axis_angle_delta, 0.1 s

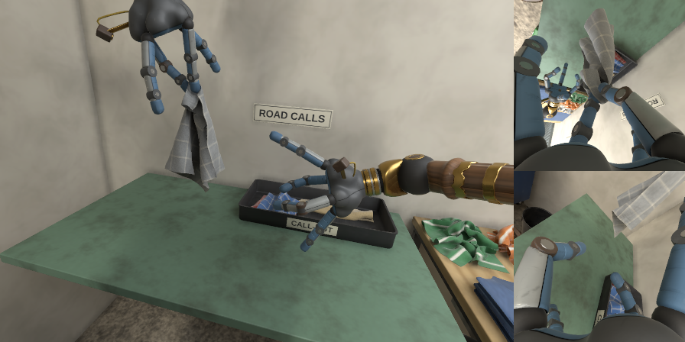R 509 -131 211, -1 94 -35, 100 1 0, 69, tips 0 -45 179, 146 0 157, 0 44 179, -146 0 158. L 508 106 450, 30 -29 -91, 21 95 -24, 0, tips 0 11 182, 115 0 177, 1 -8 183, -115 0 177. Base. Camera -42 -196 485, 90 22 -36, 26 -96 6

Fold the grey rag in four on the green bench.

right position: 0.0 0.0 0.0; rotation: 0.66 -0.58 0.47 0.1; index: 0.0 0.0 0.0; middle: 0.0 0.0 0.0; ring: 0.0 0.0 0.0
left position: 0.0 0.0 0.0; rotation: -0.95 -0.29 0.12 0.5; thumb: 0.0 -1.8 -1.0; index: 0.1 0.0 0.0; middle: -0.2 2.4 -1.3; ring: -0.1 0.0 0.0
base: 0.0 0.0 0.0
